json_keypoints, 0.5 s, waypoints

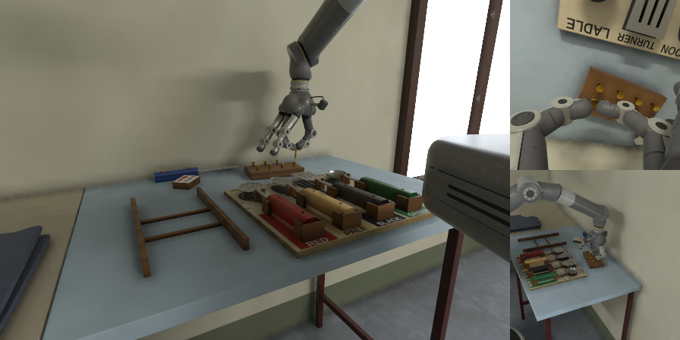R 712 224 79, -4 7 -100, -56 82 8, 4, tips 0 -16 158, 30 112 167, 0 12 160, -30 114 166. Camera -166 371 248, 97 -2 -26, -3 -100 -2
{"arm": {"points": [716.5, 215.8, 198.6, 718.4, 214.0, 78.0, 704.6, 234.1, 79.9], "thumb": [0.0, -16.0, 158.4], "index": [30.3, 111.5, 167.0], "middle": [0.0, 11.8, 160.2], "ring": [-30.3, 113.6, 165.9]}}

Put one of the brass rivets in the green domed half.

{"arm": {"points": [618.8, 159.6, 209.1, 618.9, 159.6, 88.7, 607.6, 176.0, 90.4], "thumb": [0.0, -13.1, 157.0], "index": [30.3, 110.6, 167.8], "middle": [0.0, 8.5, 158.3], "ring": [-30.3, 110.8, 168.1]}}
